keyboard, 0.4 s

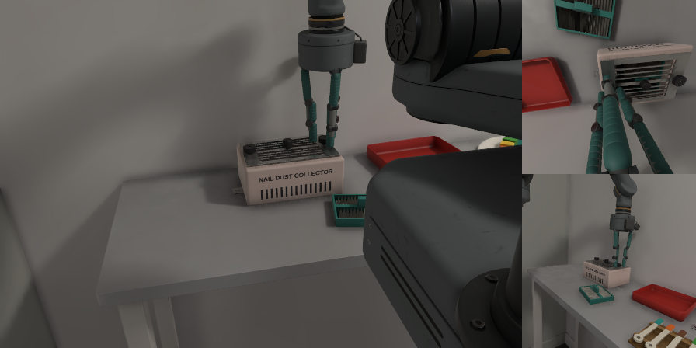R 111 316 802, 1 100 0, -67 1 -74, 31. Camera 417, -2 44 90, 100 5 0

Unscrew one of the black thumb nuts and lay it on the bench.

> f1 e20
